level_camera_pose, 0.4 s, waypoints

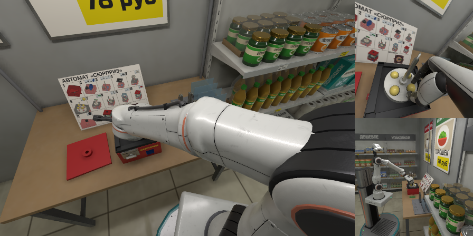R -170 572 419, -16 98 8, 20 -5 98, 14, tips 21 41 177, 22 89 178, 10 64 89, -14 61 80, -31 59 72. Base. Camera 722, 0 77 64, 100 0 0
R457643355484598508520495598014t500500500i500500500m500500500r500500500l500500500 B500500500

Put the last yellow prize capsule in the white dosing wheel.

R458642355484598508520495598018t500497500i500502500l501500500
